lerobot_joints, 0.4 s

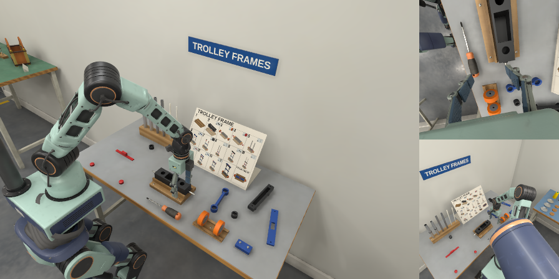R joints 69 33 34 117 -29 38 -109, 350 -284 130, 0 0 -100, 100 5 0, 88. Torso joints 323. Base. Camera -267 -770 974, 69 41 -60, 54 -84 6
{"j1.pos": 69.2, "j2.pos": 32.7, "j3.pos": 33.5, "j4.pos": 117.1, "j5.pos": -29.1, "j6.pos": 38.4, "j7.pos": -109.3, "grip.pos": 64, "t1.pos": 323.5, "forward.pos": 0.0, "left.pos": 0.0, "turn_left.pos": 0.0}

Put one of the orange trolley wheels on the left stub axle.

{"j1.pos": 73.6, "j2.pos": 38.1, "j3.pos": 31.9, "j4.pos": 107.9, "j5.pos": -29.4, "j6.pos": 42.3, "j7.pos": -116.5, "grip.pos": 64, "t1.pos": 323.5, "forward.pos": 0.0, "left.pos": 0.2, "turn_left.pos": 0.0}
